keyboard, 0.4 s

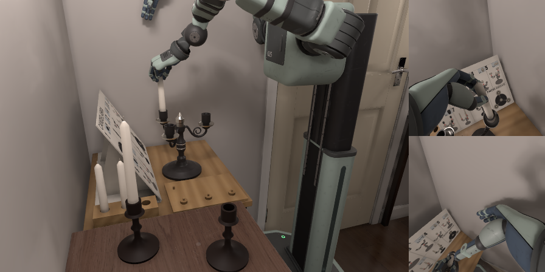R -196 -24 1072, -25 89 -39, -36 28 89, 81, tips 13 -10 103, 18 89 104, 3 90 105, -11 90 102. L -153 186 988, -19 84 51, 94 0 34, 11, tips 13 -26 105, 21 -49 105, 5 -50 106, -8 -36 47. Base. Camera 515, 0 38 93, 100 1 0

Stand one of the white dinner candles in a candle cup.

L> d1 f7 x11
